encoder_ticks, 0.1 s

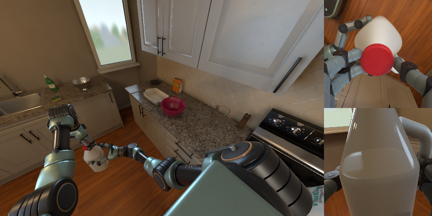R joints 28 -10 38 99 -54 -30, 647 62 154, 53 85 0, 85 -53 -1, 84, tips 0 -51 145, 12 50 147, -12 50 147. L joints 57 -18 48 -10 -106 -140, 651 63 254, 0 0 -100, 89 47 0, 39, tips 0 28 146, 12 -29 147, -12 -27 147. Torso joints 930. Camera 126 -53 797, 61 -48 -63, -62 -78 0
2365,1935,2481,3180,1438,1709,84,0,-51,145,12,50,147,-12,50,147,2697,1839,2592,1932,844,460,39,0,28,146,12,-29,147,-12,-27,147,930

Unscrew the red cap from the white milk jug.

2360,1934,2493,3176,1438,1715,69,0,-13,139,12,19,143,-12,19,143,2693,1839,2599,1930,841,459,23,0,18,143,12,-22,145,-12,-20,145,930
